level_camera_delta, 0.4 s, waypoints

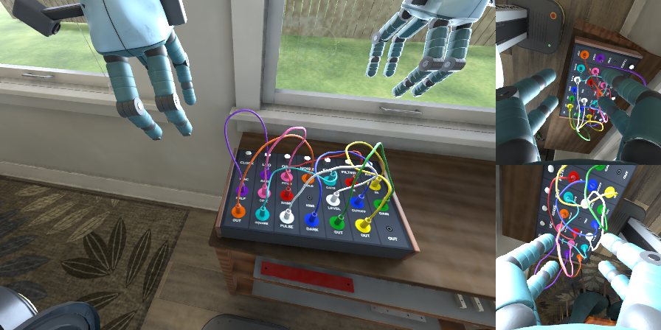R 238 150 323, -10 100 -2, 21 0 -98, 50, tips 19 -33 131, 19 33 131, -19 33 131, -19 -33 131. L -98 150 228, 10 99 1, -10 0 100, 50, tips 19 33 131, 19 -33 131, -19 -33 131, -19 33 131. Base. Camera 538, 0 75 67, 100 0 0

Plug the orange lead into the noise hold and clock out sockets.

done
